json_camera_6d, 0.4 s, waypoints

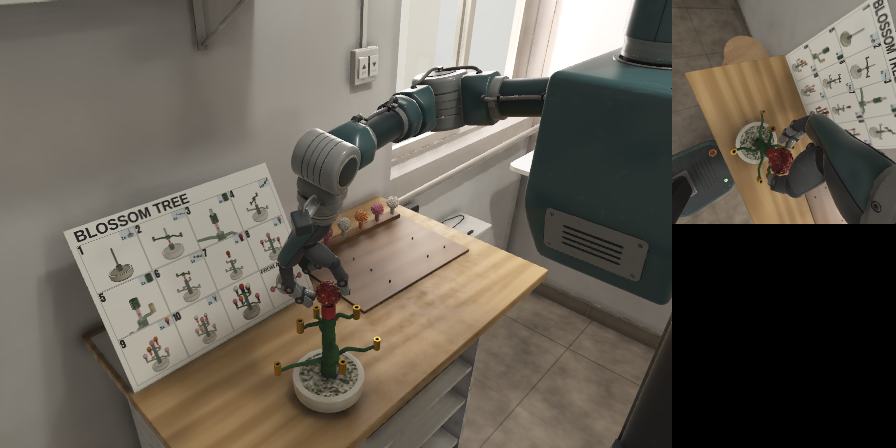R -17 106 790, 46 79 41, -85 26 45, 49, tips 15 15 125, 23 79 125, 7 79 125, -10 42 64, -22 39 59. Camera 703, 1 -87 -50
{"arm": {"position": [-0.017, 0.106, 0.790], "rotation": [-0.241, 0.559, -0.794, -0.855, 0.265, 0.446], "gripper": 0.049, "thumb": [0.015, 0.015, 0.125], "index": [0.023, 0.079, 0.125], "middle": [0.007, 0.079, 0.125], "ring": [-0.010, 0.042, 0.064], "little": [-0.022, 0.039, 0.059]}}

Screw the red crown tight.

{"arm": {"position": [-0.015, 0.107, 0.787], "rotation": [0.632, 0.463, -0.621, -0.713, 0.661, -0.233], "gripper": 0.049, "thumb": [0.015, 0.015, 0.125], "index": [0.023, 0.078, 0.125], "middle": [0.007, 0.079, 0.125], "ring": [-0.010, 0.041, 0.065], "little": [-0.021, 0.039, 0.059]}}
